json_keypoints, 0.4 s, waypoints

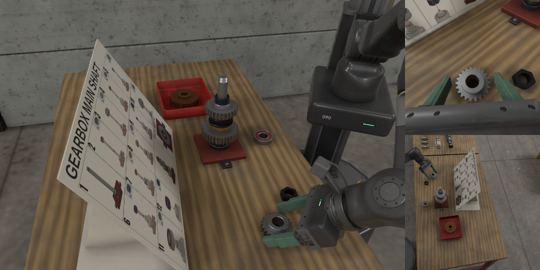R 718 -172 20, -12 -70 -70, -99 16 0, 79. Base. Camera 1137 -200 537, -75 -23 -61, -31 95 2
{"arm": {"points": [731.6, -88.3, 104.3, 766.4, -180.4, 19.8, 668.7, -164.3, 20.0]}, "base": [0.0, 0.0, 0.000]}

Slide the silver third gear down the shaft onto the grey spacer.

{"arm": {"points": [731.4, -88.9, 104.3, 746.6, -177.7, 19.7, 688.3, -168.2, 19.8]}}
